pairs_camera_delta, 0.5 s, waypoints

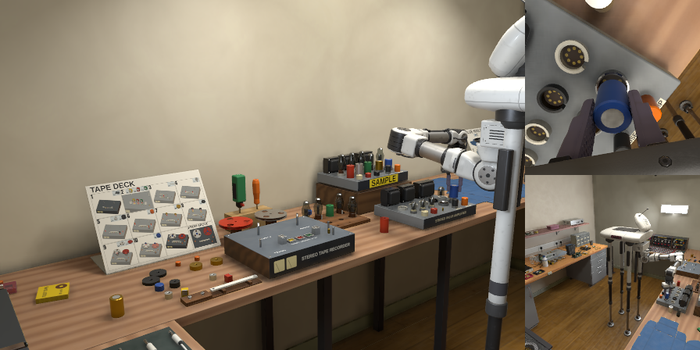R 820 59 2024, 3 98 21, 97 2 -24, 34. Base. Camera 610, -3 -98 -21

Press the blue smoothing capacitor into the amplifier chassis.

position x=+0 y=+12 z=+3 rotation rx=+0.1 ry=+0.0 rz=+0.0 grip=-34 | base forward=+0 left=+0 turn_left=+0.0
